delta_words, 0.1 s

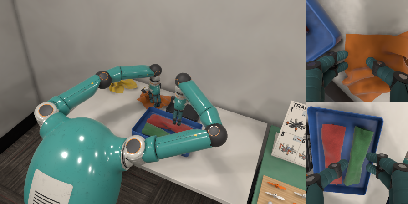R 173 991 1075, 1 100 0, -27 0 -96, 32, tips 0 -25 145, 12 24 147, -12 24 147. L 57 1129 1359, 1 100 0, -46 1 89, 32, tips 0 25 146, 12 -24 147, -12 -24 147. Base. Camera 1163, 3 64 77, 100 -5 0

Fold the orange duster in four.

Rt500500500i500500500m500500500 L down 6 open 1t500500500i500501500m500500501 B500500500
